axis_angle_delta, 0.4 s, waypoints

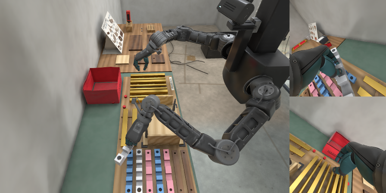R 600 -157 1019, 1 1 -100, 100 0 1, 22, tips 15 28 124, 21 65 125, 4 65 126, -12 66 122. L 658 345 960, 16 -8 -98, -49 -87 -1, 3, tips 15 -35 124, 16 -61 125, 7 -45 63, -11 -43 56. Base. Camera 596 787 1698, -1 -71 -70, -100 3 -1

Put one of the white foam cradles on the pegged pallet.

right position: 0.0 0.0 0.0; gripper: 2.1; thumb: 0.0 0.0 0.1; index: 0.0 0.0 0.0; middle: 0.0 0.0 0.0; ring: 0.0 0.0 0.0
left position: -7.1 -13.5 1.1; rotation: -0.01 0.03 -1.00 26.4; gripper: 0.0; thumb: 0.1 -1.0 -0.3; index: 0.1 1.0 -0.3; middle: 0.0 0.0 0.0; ring: 0.0 0.0 0.0
base: 0.0 0.0 0.0
